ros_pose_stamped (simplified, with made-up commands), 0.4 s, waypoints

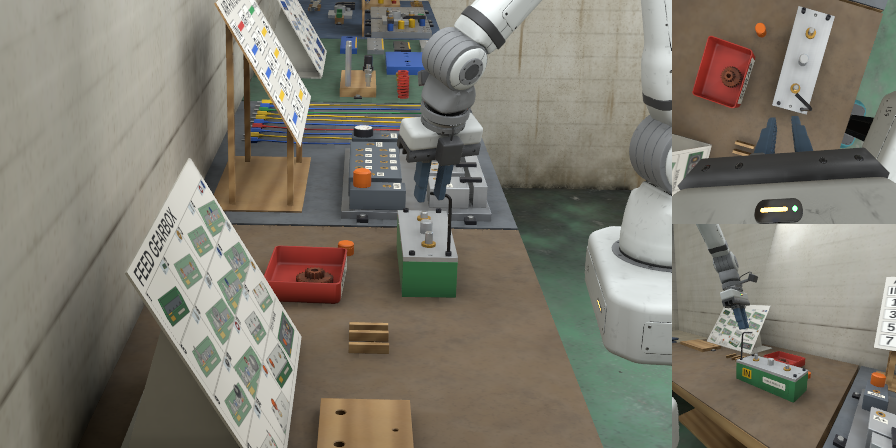R 426 66 179, 12 -31 -94, -91 -42 2, 21. Base. Camera 408 1660 672, 9 -94 -33, -99 -10 1
pose: {position: {x: 0.4259, y: 0.0657, z: 0.1789}, orientation: {x: 0.833, y: -0.527, z: 0.134, w: 0.098}}
gripper: {position: 0.0211}
base: {forward: 0.0000, left: 0.0000, turn_left: 0.000}

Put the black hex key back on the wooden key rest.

pose: {position: {x: 0.4164, y: 0.0689, z: 0.1332}, orientation: {x: 0.611, y: -0.727, z: 0.191, w: 0.249}}
base: {forward: -0.0002, left: 0.0000, turn_left: 0.000}
